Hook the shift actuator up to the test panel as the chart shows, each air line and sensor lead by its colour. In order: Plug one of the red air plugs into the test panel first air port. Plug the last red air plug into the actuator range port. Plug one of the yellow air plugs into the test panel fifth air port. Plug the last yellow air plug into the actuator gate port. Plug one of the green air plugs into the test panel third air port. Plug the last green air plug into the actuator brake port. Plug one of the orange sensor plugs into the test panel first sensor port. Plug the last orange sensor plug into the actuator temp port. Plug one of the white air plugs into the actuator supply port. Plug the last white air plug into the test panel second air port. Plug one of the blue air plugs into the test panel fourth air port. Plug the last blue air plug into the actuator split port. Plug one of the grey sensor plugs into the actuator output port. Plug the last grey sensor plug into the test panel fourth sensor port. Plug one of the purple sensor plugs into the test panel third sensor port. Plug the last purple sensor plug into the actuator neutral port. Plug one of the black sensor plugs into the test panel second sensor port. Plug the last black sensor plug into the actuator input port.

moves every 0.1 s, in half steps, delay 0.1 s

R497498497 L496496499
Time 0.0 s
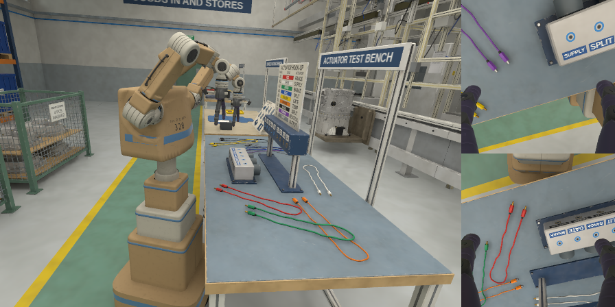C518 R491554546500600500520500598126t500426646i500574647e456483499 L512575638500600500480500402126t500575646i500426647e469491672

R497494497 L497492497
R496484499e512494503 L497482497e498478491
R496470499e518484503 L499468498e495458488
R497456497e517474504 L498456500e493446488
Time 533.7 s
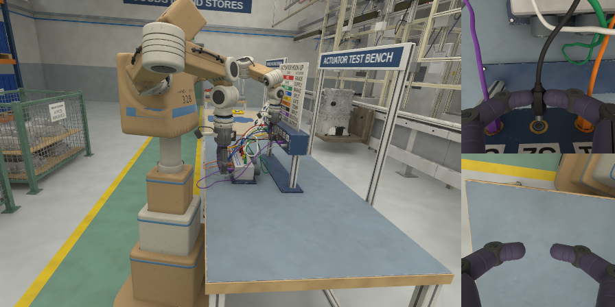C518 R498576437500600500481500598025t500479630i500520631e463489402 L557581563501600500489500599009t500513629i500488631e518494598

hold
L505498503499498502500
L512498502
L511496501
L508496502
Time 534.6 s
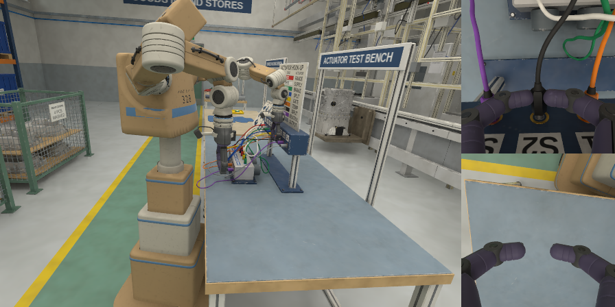C518 R498575437500600500481500598025t500479630i500520631e463489402 L560581563500600500488500599009t500514629i500488631e518495594

Lt500492495i500511494
Lt500491494i500513492
Lt500490493i500515491
Lt500489493i500516490
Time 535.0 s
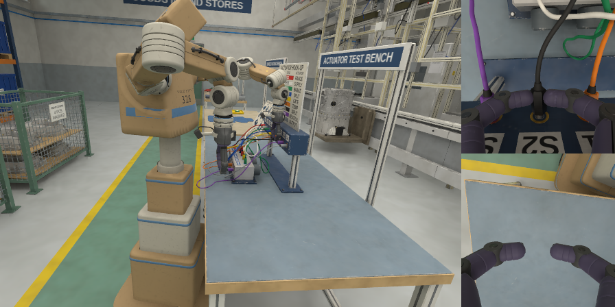C518 R498576437500600500481500598025t500479630i500520631e463489402 L561581563500600500488500599009t500513629i500488631e518496593

hold
Lt500487492i500519488
L502498504t500486490i500521486
L505498503t500485490i500522485
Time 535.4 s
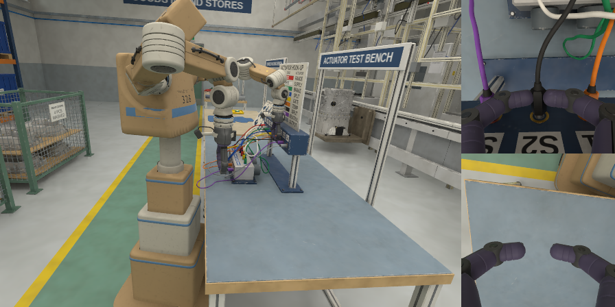C518 R498576437500600500481500598025t500479630i500520631e463489402 L561581563500600500488500599009t500513629i500488631e518496593

L510496503i500523485
L511496504
L513498505501500498500
L516498504
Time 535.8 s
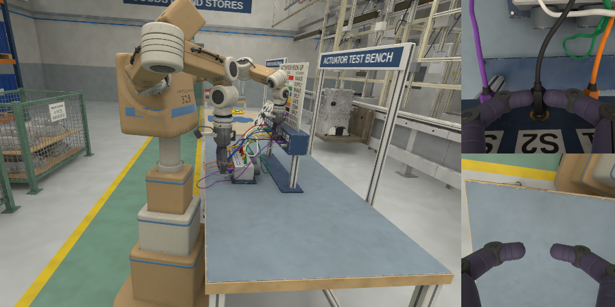C518 R497575437500600500481500598025t500479630i500520631e463489402 L562581563499600500488500599009t500513629i500488631e517496591

hold
hold
Lt500485491i500523483
hold
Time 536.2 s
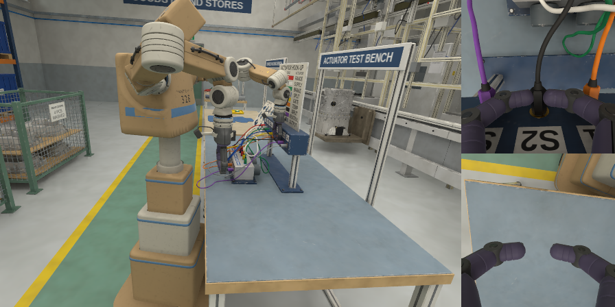C518 R498575438500600500481500598025t500479630i500520631e463489402 L563581563499600500488500599009t500513629i500488631e517497589

hold
hold
L500498504
L492498502
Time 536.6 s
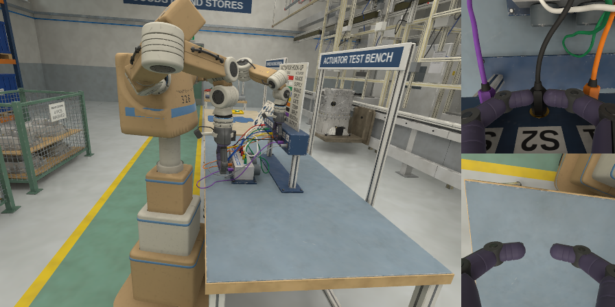C518 R498576437500600500481500598025t500479630i500520631e463489402 L563581563500600500488500599009t500513629i500488631e517497590

hold
L492496502
hold
Lt500487492i500521485
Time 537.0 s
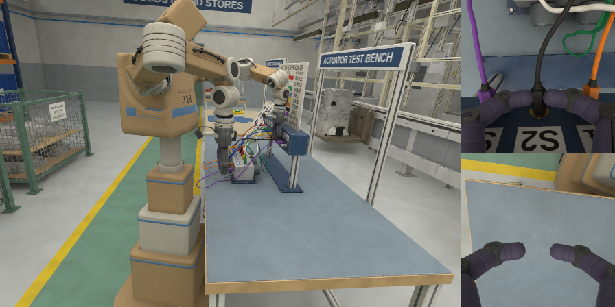C518 R498576437500600500481500598025t500479630i500520631e463489402 L562581563500600500488500599009t500513630i500488631e517496592

Lt500486491i500522484
L492498502t500489493i500518488
Lt500496498i500507497
Lt500501500i500499500
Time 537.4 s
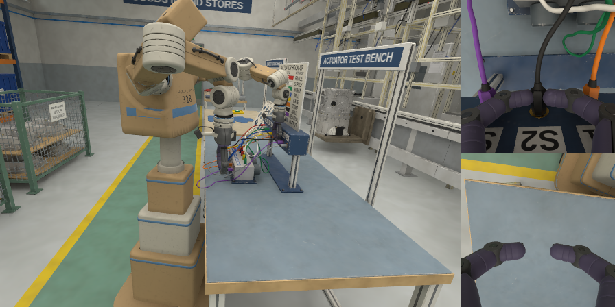C518 R498576437500600500481500598025t500479630i500520631e463489401 L562581563500600500488500599009t500513630i500488631e517496592

Lt500503500i500497500
Lt500505500i500495500
Lt500508500i500491499
Lt500505500i500494499
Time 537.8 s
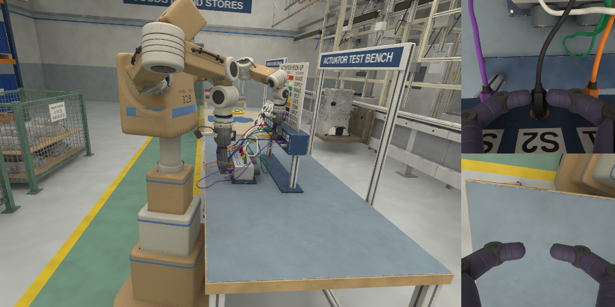C518 R498576437500600500481500598025t500479630i500520631e463489402 L562581563500600500488500599019t500519630i500483631e517496592

Lt500502500
hold
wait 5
L494498503
hold
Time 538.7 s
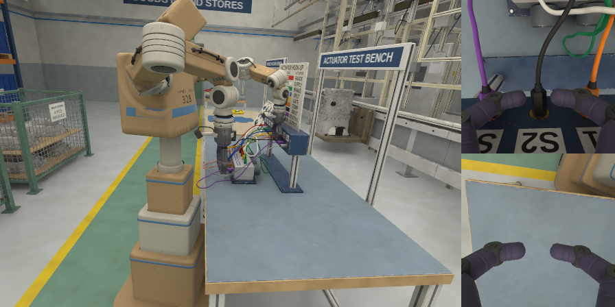C518 R498576437500600500481500598025t500479630i500520631e463489402 L562581563500600500488500599024t500521630i500480631e517496592

hold
hold
L492458502
L483422506502498501500e487444502
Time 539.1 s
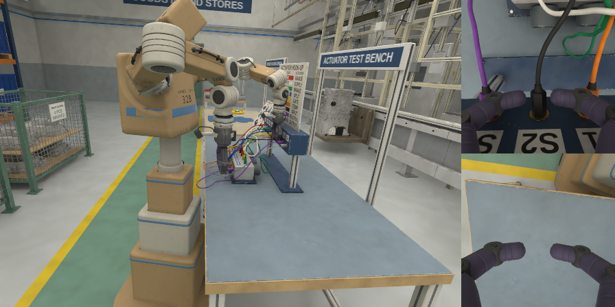C518 R498576437500600500481500598025t500479630i500520631e463489402 L561578563500600500488500599024t500521630i500480631e517494593

L459416527508488502500e483426522
L436434556515476506500e479426537
L425456584522462510500e478434536
L424478602528452511500e481454533
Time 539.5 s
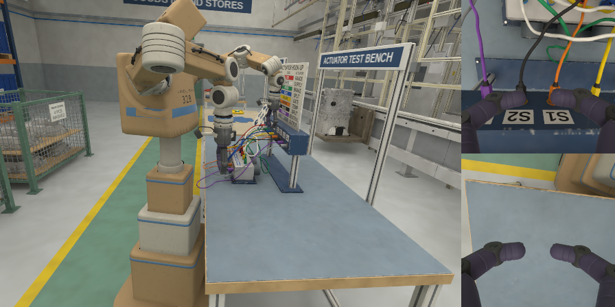C518 R498576437500600500481500598025t500479630i500520631e463489401 L553564570498600508477492597024t500521630i500480631e514481599

L424494606527448509500e485468540
L422502605523446504500e488486562
L418516605514446496500
L420532600500454488500
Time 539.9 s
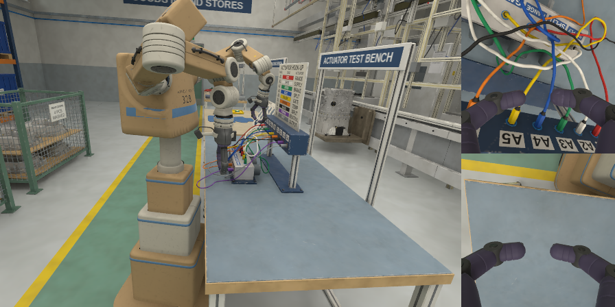C518 R498576437500600500481500598025t500479630i500520631e463489402 L535564595489597522439476576024t500521630i500480631e509474617

L427552592483464481500
L436560576473474478500
L459540544481486485500
hold
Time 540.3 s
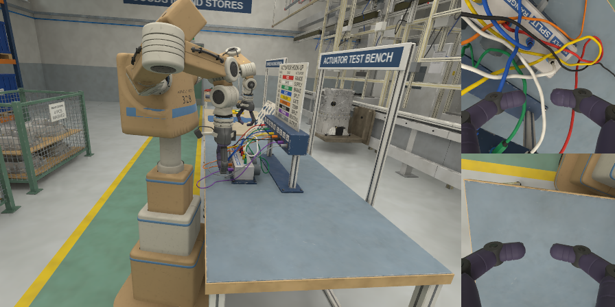C518 R497575438500600500481500598025t500479630i500520631e463489401 L523575610499600507424495564024t500521630i500480631e499482647

hold
L500498496499500502500
hold
hold
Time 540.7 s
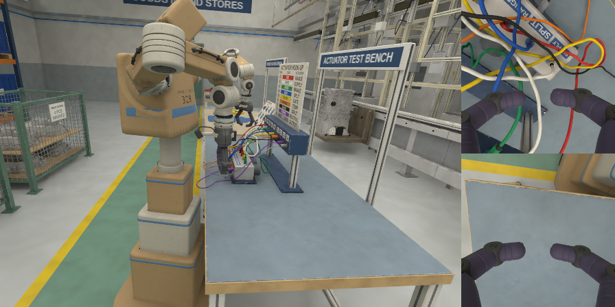C518 R498576437500600500481500598025t500479630i500520631e463489402 L523575610499600507423495564024t500521630i500480631e499482647

hold
B497504500
B493513500
B487522500
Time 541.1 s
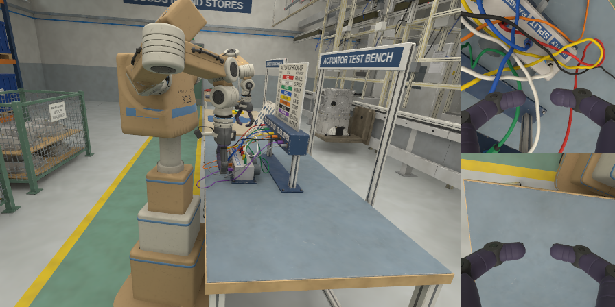C518 R497576439500600501481499598025t500479630i500520631e462489404 L522575612499600507423495564024t500521630i500480631e498482650

B482530501
B478537501
L496498502 B475544501
B472548501
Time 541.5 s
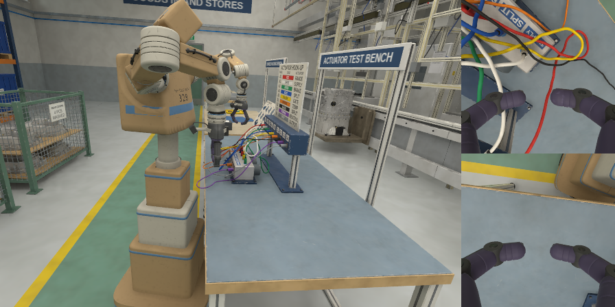C518 R491575454500600500481500598025t500479630i500520631e457489415 L516575626499600507423495564024t500521630i500480631e492482661

B471549501
B471549502
B471549502
B473545501
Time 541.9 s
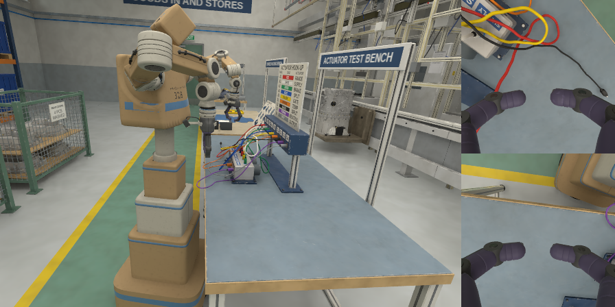C518 R480575478500600500480500598025t500479630i500520631e446489442 L504575651499600507423495564024t500521630i500480631e480482688

B476540501
B481533501
B486525501
B491515500
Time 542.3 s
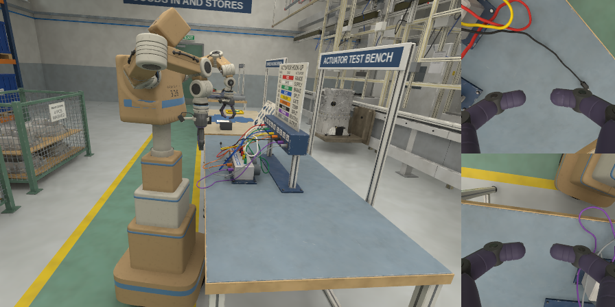C518 R474575493500600500480500598025t500479630i500520631e440489455 L497575666499600506423495563024t500521630i500480631e474482701

hold
hold
hold
hold
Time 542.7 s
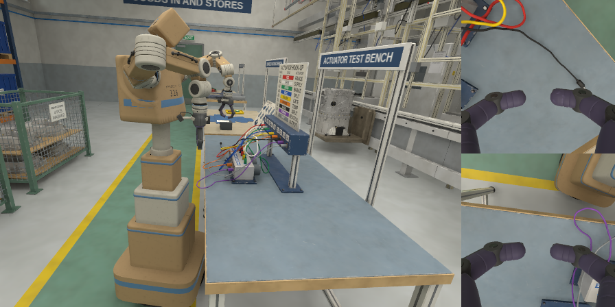C518 R473576495500600500480500598025t500479630i500520631e438489459 L497575667499600507423495563024t500521630i500480631e472482705

hold
hold
hold
hold
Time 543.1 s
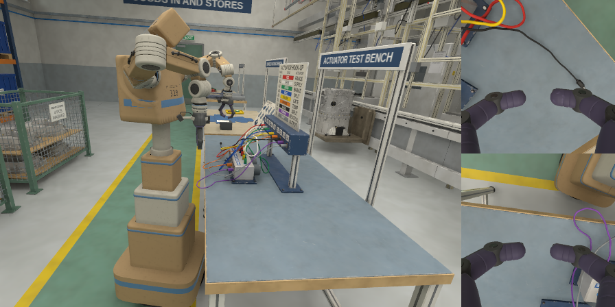C518 R473575495500600500480500598025t500479630i500520631e438489459 L496575668499600507423495563024t500521630i500480631e472482705

L492520530501492498500
L486546564501482498500
L481564588504470498500
L481572597505462496500
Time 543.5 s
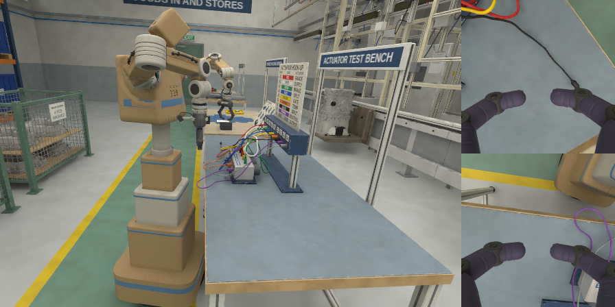C518 R473576495500600500480500598025t500479630i500520631e438489459 L495582676499600507417495556024t500521630i500480631e470486709

L480574599505456496500
L480574599506454494500e453570549
L481574600507452492500e449574544
L480576599507454492500e451566536
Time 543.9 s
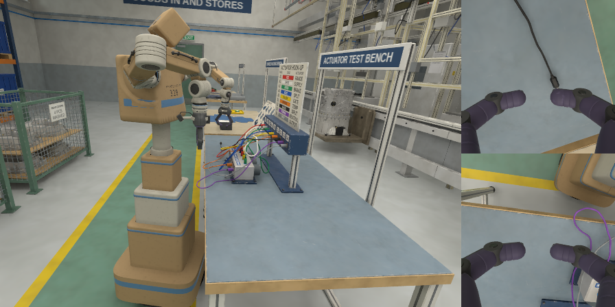C518 R473575495500600500480500598025t500479630i500520631e438489459 L491600700499599511403497523024t500521630i500480631e458503723

Re503500502 L481582588506458494500e465556521
L487586571506466494500e481546510
L492582542503478495500e502540497
L496568514502488497500
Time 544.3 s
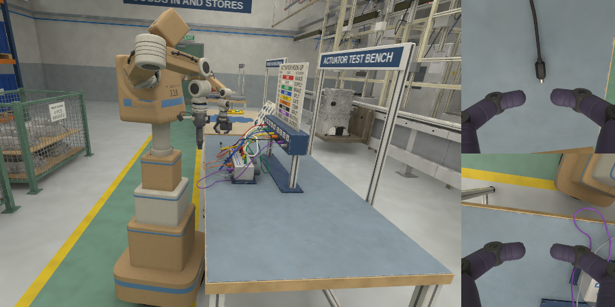C518 R473575495500600500480500598025t500479630i500520631e438489459 L488616715498599513400499499024t500521630i500480631e453511726

L497540501
hold
hold
hold
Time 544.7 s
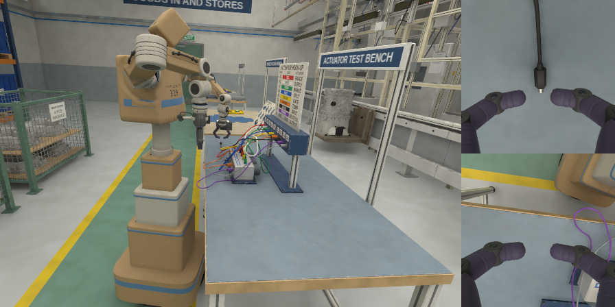C518 R473575495500600500480500598025t500479630i500520631e438489459 L488624715499599514400499496024t500521630i500480631e455516724

hold
hold
L501498498
L502496497
hold
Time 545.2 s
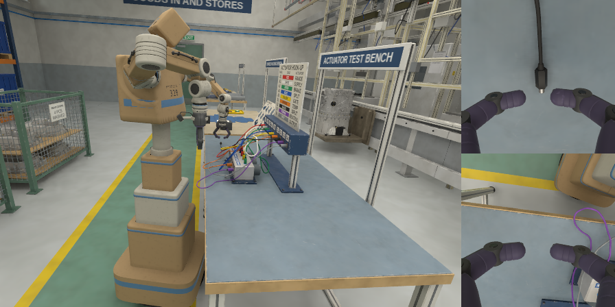C518 R473575495500600500480500598025t500479630i500520631e438489459 L489624715499599514400500496024t500521630i500480631e455516724

hold
hold
L494518499t500499500i500501500
L489538498
L491544499501500498500
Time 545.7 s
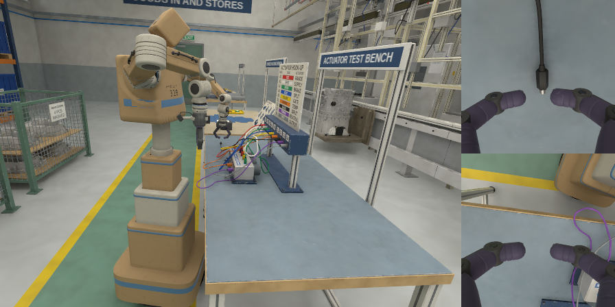C518 R473575495500600500480500598025t500479630i500520631e438489459 L488625715499599514400500496024t500520630i500480631e456516724

L496538500i500501500
L498532499
L498524499
L498512499
